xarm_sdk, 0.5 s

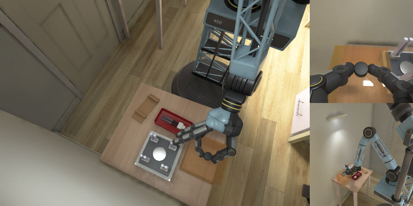R 689 143 154, 77 8 -63, 10 -99 0, 23, tips 0 -25 175, 30 121 160, 0 21 178, -30 121 160. Camera 839 55 783, -33 -26 -91, -51 86 -6
arm.set_servo_cartesian([688.6, 143.1, 154.5, 179.9, -50.8, 6.1])
arm.set_gripper_position(128)
arm.move_thumb(0.0, -24.8, 175.5)
arm.move_index(30.3, 121.0, 160.3)
arm.move_middle(0.0, 21.4, 177.6)
arm.move_ring(-30.3, 121.4, 159.5)

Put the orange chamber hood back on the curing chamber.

arm.set_servo_cartesian([688.8, 141.7, 238.5, 179.9, -50.9, 6.1])
arm.set_gripper_position(38)
arm.move_thumb(0.0, -3.1, 167.4)
arm.move_index(30.3, 109.1, 168.9)
arm.move_middle(0.0, -8.9, 163.4)
arm.move_ring(-30.3, 106.2, 170.2)
